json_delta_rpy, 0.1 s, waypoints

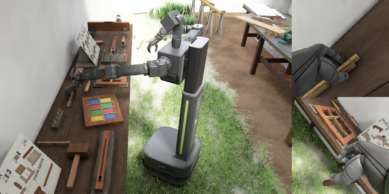R 397 -359 151, 0 0 -100, 70 72 0, 40, tips 13 13 105, 18 65 105, 4 66 105, -11 66 102, -23 68 92. L 692 402 14, 0 0 -100, -87 -49 0, 18, tips 12 -24 105, 18 -54 106, 3 -55 105, -10 -56 102, -23 -57 92. Base. Camera -516 1563 1076, 38 -74 -55, -89 -46 2

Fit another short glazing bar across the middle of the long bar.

{"right": {"position": {"x": -0.1, "y": 0.0, "z": 0.2}, "rotation": {"roll": 0.2, "pitch": -0.4, "yaw": -0.1}, "thumb": {"thumb_x": 0.1, "thumb_y": 0.7, "thumb_z": 0.0}, "index": {"index_x": 0.0, "index_y": 0.1, "index_z": 0.0}, "middle": {"middle_x": 0.0, "middle_y": 0.1, "middle_z": 0.0}, "ring": {"ring_x": 0.0, "ring_y": 0.1, "ring_z": 0.0}, "little": {"little_x": -0.1, "little_y": 0.1, "little_z": 0.0}}, "left": {"position": {"x": -0.3, "y": 0.4, "z": -0.2}, "rotation": {"roll": -0.1, "pitch": 0.4, "yaw": -0.5}, "grip": 0.12, "thumb": {"thumb_x": 0.0, "thumb_y": -4.0, "thumb_z": 0.0}, "index": {"index_x": 0.0, "index_y": 6.0, "index_z": 0.0}, "middle": {"middle_x": 0.0, "middle_y": 4.0, "middle_z": 0.0}, "ring": {"ring_x": 0.0, "ring_y": 4.0, "ring_z": 0.0}, "little": {"little_x": 0.0, "little_y": 6.0, "little_z": 0.0}}, "base": {"forward": 0.0, "left": -0.2, "turn_left": -0.1}}
